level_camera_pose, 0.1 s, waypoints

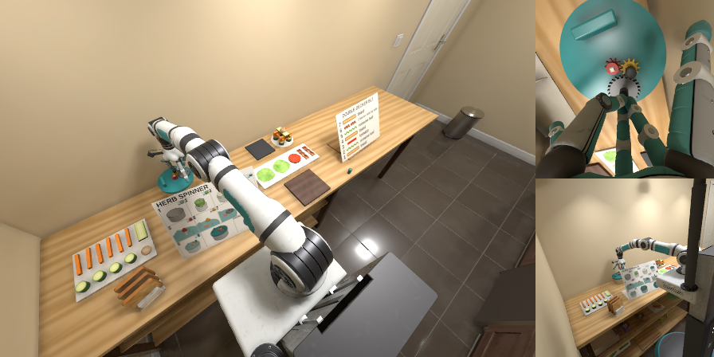R -449 742 651, 0 100 0, 63 0 78, 0, tips 0 -7 146, 108 -35 133, 6 2 150, -6 3 150, -108 -35 133. Base. Camera 1739, 0 79 61, 100 0 0
R388686413500600500563500578000t500500500i500500500m500500500r500500500l500500500 B500500500

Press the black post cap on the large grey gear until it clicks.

R388684413499600500563500578000t500512493m488489492r511490492
